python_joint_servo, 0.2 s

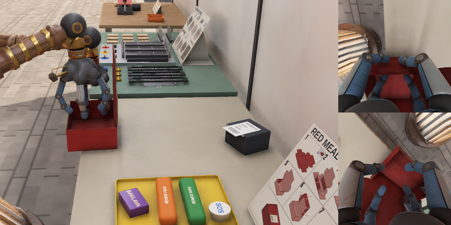R joints -21 -2 -1 114 -2 -108 -68, 494 -76 146, 7 0 -100, 0 100 0, 84, tips 0 -52 179, 51 0 179, 0 52 179, -52 0 179. L joints -18 -1 3 101 0 -100 -121, 515 131 56, 0 0 -100, 71 71 0, 44, tips 0 29 179, 33 0 179, 0 -34 179, -55 0 179. Torso joints 563. Base. Camera 584 -1379 705, 14 90 -41, 99 -14 3
right.servo_j([-0.373, -0.034, -0.024, 1.990, -0.031, -1.888, -1.184])
right.gripper.move(0.084)
right.move_thumb(0.000, -0.052, 0.179)
right.move_index(0.051, 0.000, 0.179)
right.move_middle(0.000, 0.052, 0.179)
right.move_ring(-0.052, 0.000, 0.179)
left.servo_j([-0.313, -0.022, 0.061, 1.760, -0.003, -1.737, -2.104])
left.gripper.move(0.044)
left.move_thumb(0.000, 0.029, 0.179)
left.move_index(0.033, 0.000, 0.179)
left.move_middle(0.000, -0.034, 0.179)
left.move_ring(-0.055, 0.000, 0.179)
torso.move(0.563)
base.move(0.000, 0.000, 0.000)

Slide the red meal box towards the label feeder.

right.move_index(0.052, 0.000, 0.179)
left.gripper.move(0.036)
left.move_thumb(0.000, 0.025, 0.179)
left.move_index(0.029, 0.000, 0.179)
left.move_middle(0.000, -0.029, 0.179)
